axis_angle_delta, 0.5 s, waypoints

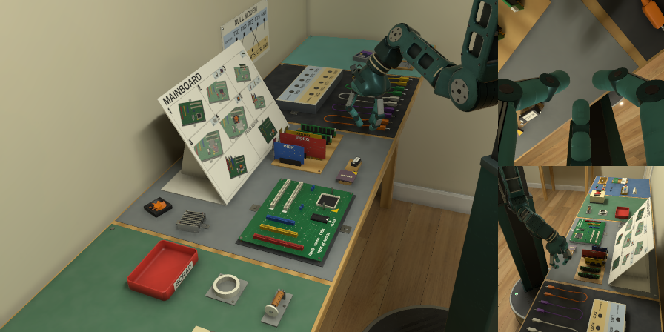R 393 66 74, 0 0 -100, -49 -87 0, 27, tips 0 -21 152, 19 11 153, -19 11 153. Base. Camera -652 722 723, 81 -24 -54, -32 -94 -7

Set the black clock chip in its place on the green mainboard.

position: 0.0 0.0 0.0; rotation: 0.28 0.96 -0.07 0.3; gripper: 2.6; thumb: 0.0 0.1 0.0; index: 0.0 0.0 0.0; middle: 0.0 0.0 0.0
base: 0.0 0.0 7.9
